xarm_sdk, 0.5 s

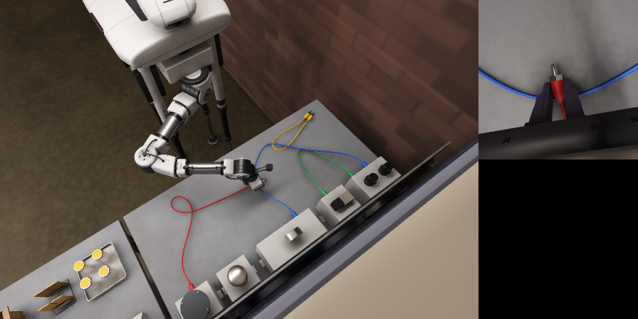R 656 33 16, 5 34 -94, 99 -15 -1, 17. Base. Camera 1042 -269 1177, -40 22 -89, 55 83 -5
arm.set_servo_cartesian([655.8, 32.8, 15.8, -179.6, -20.1, 81.1])
arm.set_gripper_position(129)
base.move(0.0, 0.0, 0.0)

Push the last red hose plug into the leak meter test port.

arm.set_servo_cartesian([655.6, 31.3, 25.8, -179.6, -20.1, 81.0])
arm.set_gripper_position(0)
